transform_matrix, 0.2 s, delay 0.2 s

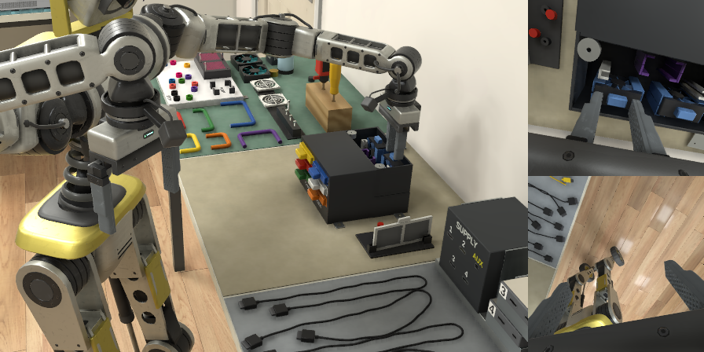R 290 -349 413, 0 0 -100, -29 -96 0, 110. L 520 423 138, 0 1 -100, -55 84 1, 32. Base. Camera 691 -1079 931, -26 82 -50, 95 31 1
right matrix: 0.958 -0.288 0.000 0.290 -0.288 -0.958 0.003 -0.349 -0.001 -0.003 -1.000 0.413; gripper: 0.110
left matrix: -0.836 -0.548 -0.001 0.520 -0.548 0.836 0.010 0.423 -0.004 0.009 -1.000 0.138; gripper: 0.032
base: 0.000 0.000 0.000

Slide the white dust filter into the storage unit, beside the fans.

right matrix: 0.958 -0.288 0.001 0.290 -0.288 -0.958 0.004 -0.349 0.000 -0.004 -1.000 0.413
left matrix: -0.813 -0.582 0.000 0.543 -0.582 0.813 0.008 0.352 -0.005 0.007 -1.000 0.152; gripper: 0.029
